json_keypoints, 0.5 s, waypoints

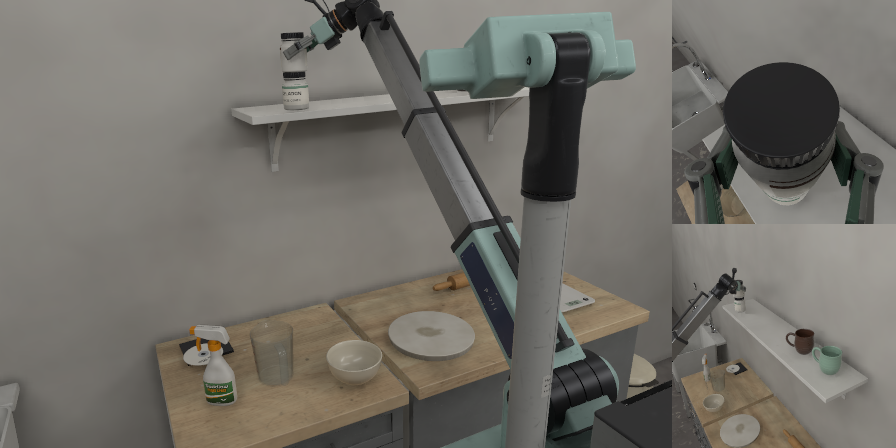R 929 128 869, 56 67 -50, 77 -64 0, 69. Camera -485 629 890, 87 -37 -33, -41 -91 -5
{"arm": {"points": [862.2, 48.5, 928.6, 894.6, 156.8, 868.7, 963.0, 100.1, 869.0]}}

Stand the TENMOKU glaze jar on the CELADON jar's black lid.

{"arm": {"points": [861.0, 47.1, 927.7, 882.8, 164.1, 867.7, 972.1, 90.0, 867.9]}}
